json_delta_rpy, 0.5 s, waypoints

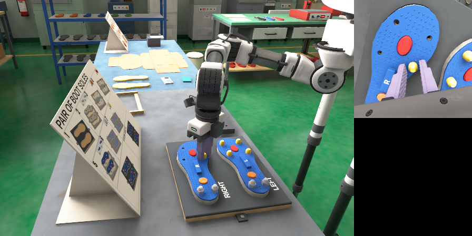R 674 270 50, 0 0 -100, -65 -76 0, 24. Base. Camera 743 902 510, 2 -88 -48, -100 -3 2

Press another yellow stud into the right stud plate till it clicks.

{"arm": {"position": {"x": -1.4, "y": -9.3, "z": 27.8}, "rotation": {"roll": -0.3, "pitch": 0.1, "yaw": -0.2}, "grip": 0.23}, "base": {"forward": -0.1, "left": 0.2, "turn_left": 0.0}}
